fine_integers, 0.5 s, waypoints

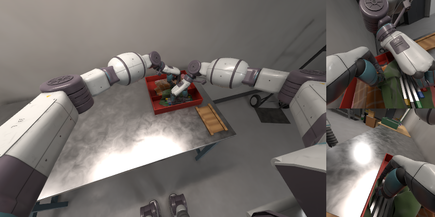R 615 -242 40, -21 0 -98, -3 100 0, 18, tips 22 32 153, 22 86 155, 9 55 93. L 748 -257 89, -13 -15 -98, -14 98 -14, 0, tips 20 -48 151, 25 -66 153, 8 -56 79. Base. Head -14 54. Camera 162 -17 673, 56 -14 -81, -25 -97 0
61542,-24186,4031,457,-29262,16,1762,2194,3223,15299,2240,8593,15462,858,5456,9307,74801,-25665,8944,1918,-29888,2188,0,1991,-4791,15150,2528,-6628,15328,846,-5578,7872,0,0,0,-2502,9512

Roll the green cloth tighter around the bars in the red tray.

61817,-24575,3122,481,-29208,-118,2143,1975,2794,15398,2263,8551,15535,852,5451,9263,74920,-25714,8937,1916,-29886,2180,0,2484,-7548,13975,3002,-4067,14103,846,-5583,7866,2,11,0,-2481,9511
